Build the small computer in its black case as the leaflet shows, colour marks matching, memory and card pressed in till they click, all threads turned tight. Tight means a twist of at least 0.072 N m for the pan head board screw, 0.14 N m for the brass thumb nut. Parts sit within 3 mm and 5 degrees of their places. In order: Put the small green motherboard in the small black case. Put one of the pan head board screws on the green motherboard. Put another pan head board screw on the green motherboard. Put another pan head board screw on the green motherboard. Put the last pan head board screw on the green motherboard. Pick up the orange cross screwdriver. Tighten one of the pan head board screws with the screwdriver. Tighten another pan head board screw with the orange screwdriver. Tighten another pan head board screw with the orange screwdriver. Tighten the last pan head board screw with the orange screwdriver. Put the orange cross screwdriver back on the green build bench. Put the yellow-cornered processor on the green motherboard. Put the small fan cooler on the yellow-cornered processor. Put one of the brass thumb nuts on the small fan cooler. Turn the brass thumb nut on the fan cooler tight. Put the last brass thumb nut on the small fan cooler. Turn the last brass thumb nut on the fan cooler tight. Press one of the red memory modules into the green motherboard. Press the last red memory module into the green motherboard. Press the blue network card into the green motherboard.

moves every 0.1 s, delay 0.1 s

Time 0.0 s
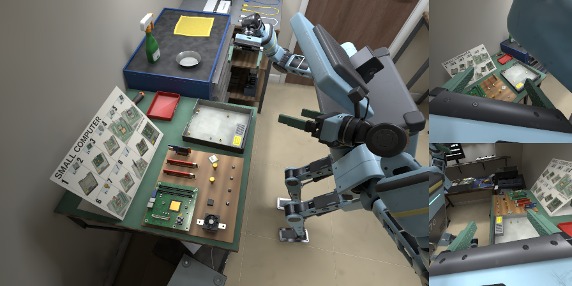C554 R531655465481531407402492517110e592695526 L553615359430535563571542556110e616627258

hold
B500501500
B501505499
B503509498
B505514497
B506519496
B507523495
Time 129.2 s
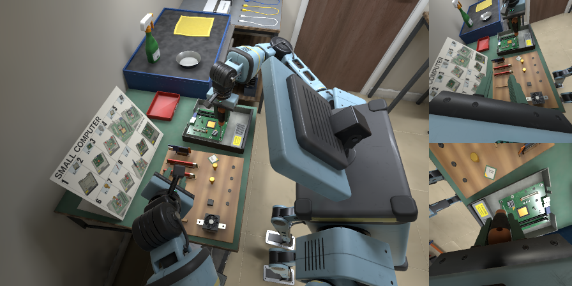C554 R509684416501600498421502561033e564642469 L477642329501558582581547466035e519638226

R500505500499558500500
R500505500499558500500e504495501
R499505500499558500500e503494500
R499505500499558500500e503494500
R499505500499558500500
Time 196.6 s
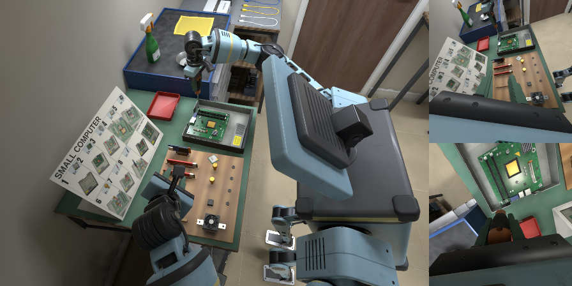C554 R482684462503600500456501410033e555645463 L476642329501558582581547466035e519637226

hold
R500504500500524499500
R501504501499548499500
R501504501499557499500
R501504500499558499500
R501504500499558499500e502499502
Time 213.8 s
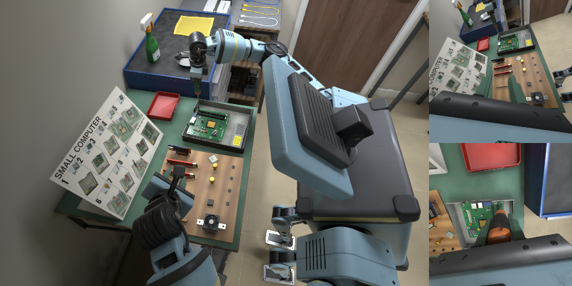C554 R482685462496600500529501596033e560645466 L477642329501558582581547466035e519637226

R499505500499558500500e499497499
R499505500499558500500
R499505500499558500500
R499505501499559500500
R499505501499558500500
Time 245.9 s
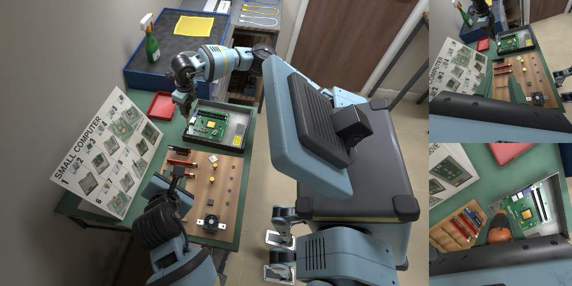C554 R472684425496600499527502596033e545641452 L476642329501558582582547466035e519637226

R500499500501443500500e501500500
R501500500501443500500
R501500500500443500500
R500501500500443500500
R500500500500443500500
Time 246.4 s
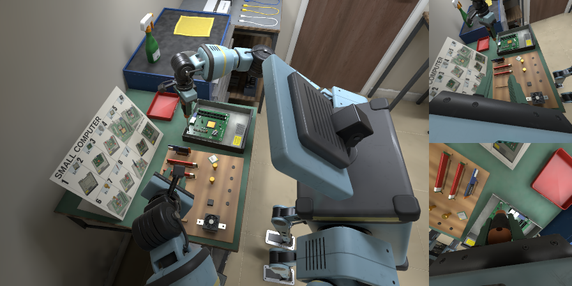C554 R472684425499600496429502570033e544642452 L476642329501558582581547466035e519637226

R500500500501443500500
R500500500501443500500
R500500501501443500500
R500499501500443500500
R500499500500443500500e497498496
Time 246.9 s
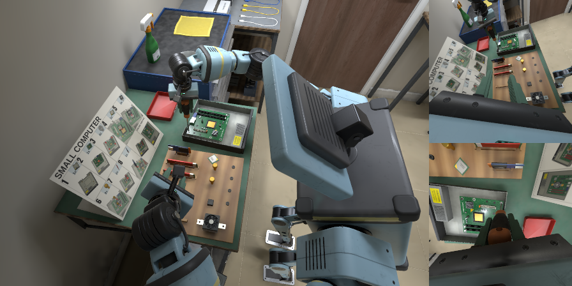C554 R472684425502600497404501471033e542644450 L476642329501558582582547466035e519637226

R500501500501447500500
R500504500501467500500
R500506500500492500500
R500505501500522500500
R500504500500545500500
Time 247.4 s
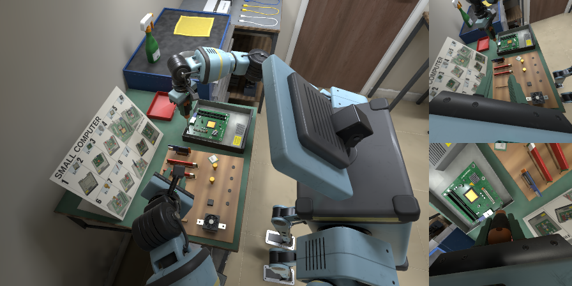C554 R472685425503600499434501424033e542644450 L476642329501558582581547466035e519637226

R500504500499556500500
R500504500499558500500
R500504500499558500500e504497504
R500504500499558500500
R499504500499559500500
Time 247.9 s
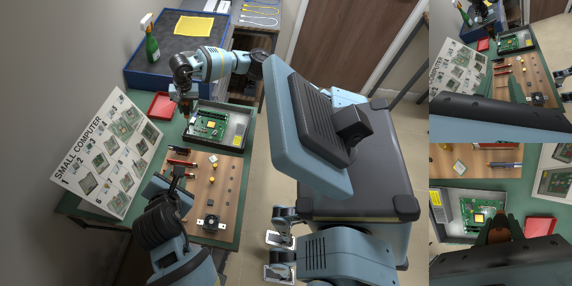C554 R472685425500600497401501517033e544643452 L477642329501558582581547466035e519637226

R499504499499558500500
R499504499499558500500
R499505499499558500500
R499505499499558500500e504497502
R499505499499558501500e502494501
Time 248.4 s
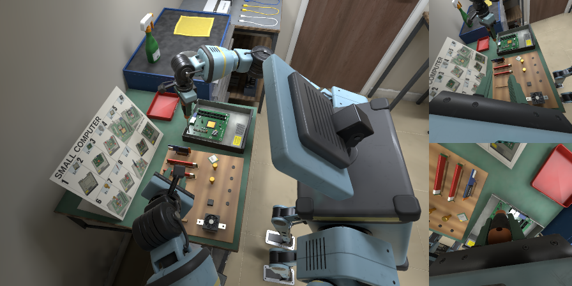C554 R472685425497600498468501595033e545641452 L477642329501558582581547466035e519637226

R499505500499558501500
R498505500499558501500
R498505500499558500500
R498505500499558501500
R499505500499558501500
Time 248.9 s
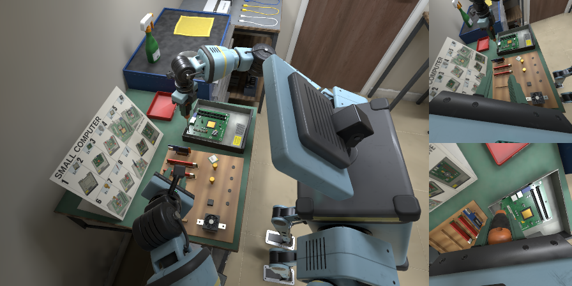C554 R472685425497600502568500574033e545639451 L477642329501558582581547466035e519637226

R499505501499558501500
R498505501499558501500e499496497
R498505501499558501500
R499505500500558501500
R499505501500555501500
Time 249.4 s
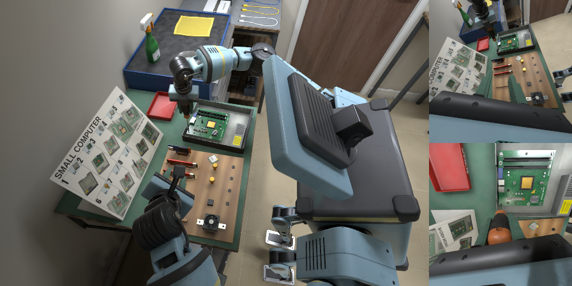C554 R472685425500600504597501476033e544637449 L477642329501558582581547466035e519637226

R499505501500534501500
R499505501500513501500
hold
hold
R499501501
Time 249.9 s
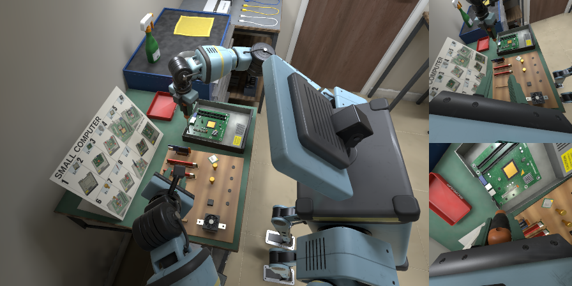C554 R472685425501600504580501440033e543637449 L477642329501558582581547466035e519637226

R499498501500497500500
R499497501500477500500
R499498500501455501500
R500499500501445501500
R500500500500443500500e503501504
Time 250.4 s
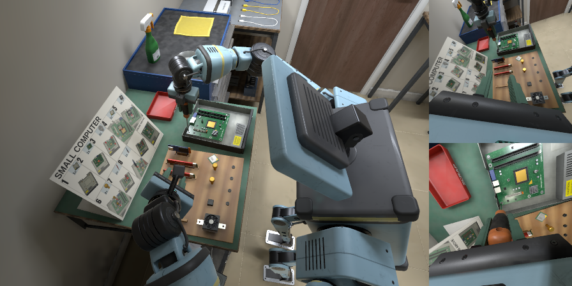C554 R472684425499600504600502491033e544638450 L476642329501558582581547466035e519637226

R500500500500444500500
R500500499501444500500
R500500499501443500500
R500500500500443500500
R501500500500443500500
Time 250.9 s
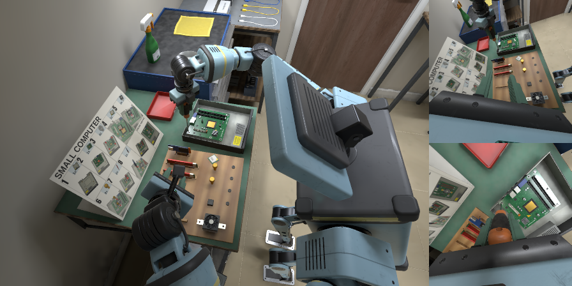C554 R472685425496600501556502583033e545640452 L476642329501558582581547466035e519637226

R501500500501443500500
R500500500501443500500e499502500
R500500500500444500500
R500500500500444500500
R501500500501443500500
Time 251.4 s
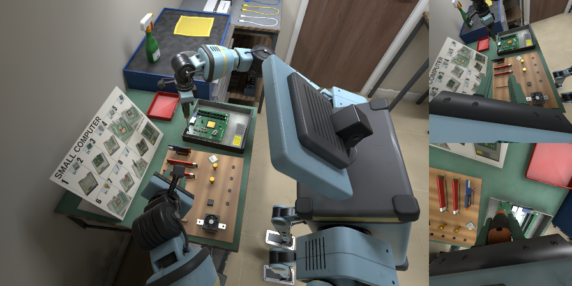C554 R472685425498600497455502589033e545642452 L476642329501558582581547466035e519637226

R500499500501442500500
R500500500501443500500
R500500500500443500500e498499497
R501500500500443500500
R500499500501444500500
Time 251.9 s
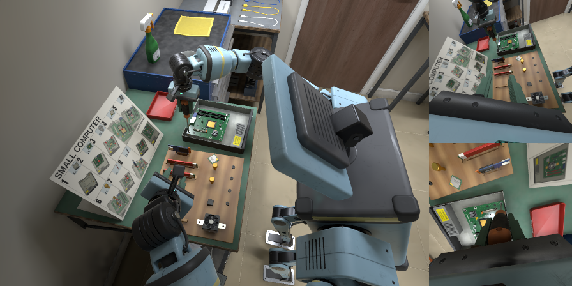C554 R472684425501600496400501502033e543643451 L476642329501558582581547466035e519637226

R500501501501444500500
R500500501500443500500
R500500500500446500500
R500503500501466500500
R500507500501492500500
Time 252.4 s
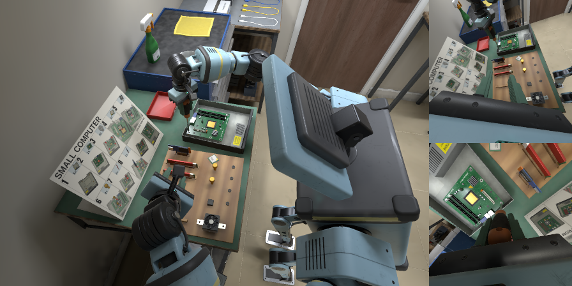C554 R472685425503600499438501421033e542644450 L476642329501558582581547466035e519637226

R500506500500522500500
R500505500500546500500
R500505500499556499500e503498503 Le500500500
R500505500499558499500
R500505500499558500500
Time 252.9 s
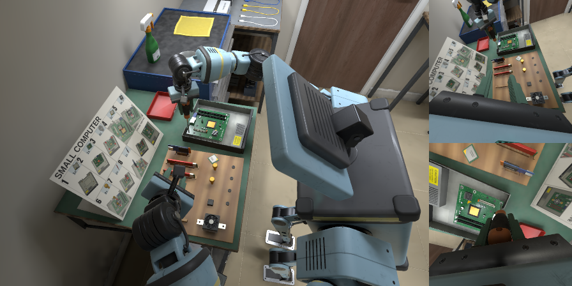C554 R472685425502600497401501485033e543644451 L477642329501558582581547466035e519637226

R500505500499558500500
R499505500499558500500
R499505499499558500500
R499505499499558500500e502497502
R499505499499558500500e503497502
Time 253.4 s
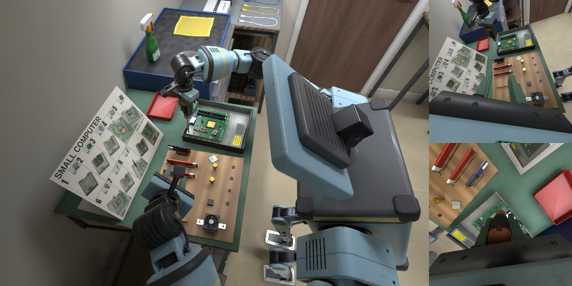C554 R472685425498600497439501580033e544643452 L477642329501558582581547466035e519637226

R499505500499558500500e503498502
R499505500499558500500e502497501
R499505500499558501500
R499505500499558501500
R498505500499558501500
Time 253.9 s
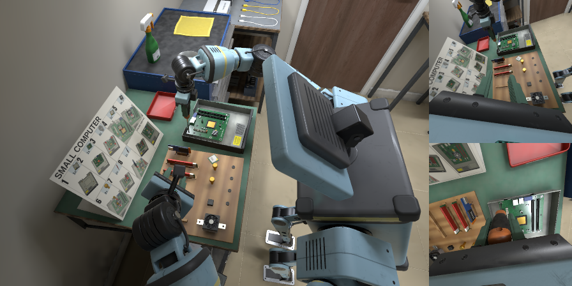C554 R472685425496600501541501591033e545640452 L477642329501558582581547466035e519637226

R498505500499558500500
R498505500499558501500
R498505500499558501500e500496498
R498505501499559501500
R499505501499558501500
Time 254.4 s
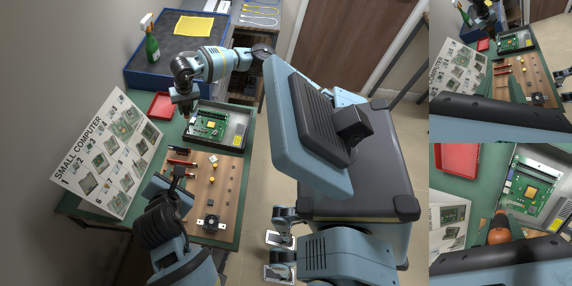C554 R472685425499600503600501508033e544638450 L477642329501558582581547466035e519637226

R499505501500558501500
R499505501500554501500
R499505501500535501500
hold
R499505501500503500500
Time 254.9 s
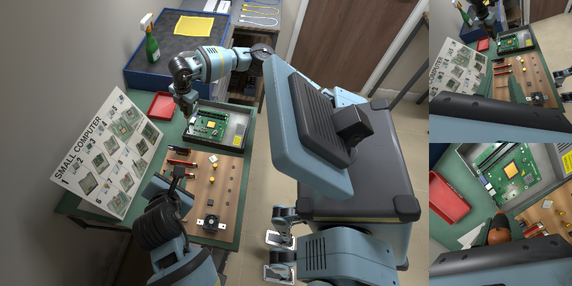C554 R472685425501600504580501440033e543638449 L477642329501558582581547466035e519637226

hold
hold
R499501501 Le499504501
R499498501500497501500
R499497501500479501500
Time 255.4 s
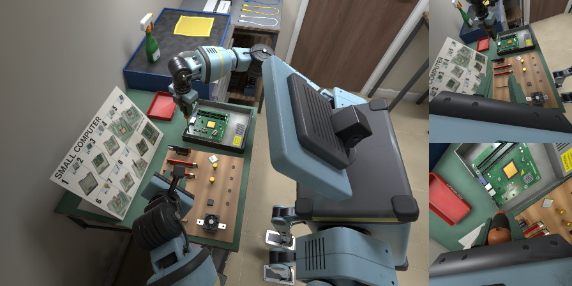C554 R472685425502600503581501441033e543639449 L476642329501558582582546466035e519638226

R499497500501459501500
R500500500501450500500
R500501500500448500500
R500500499500448500500
R500500499500448500500
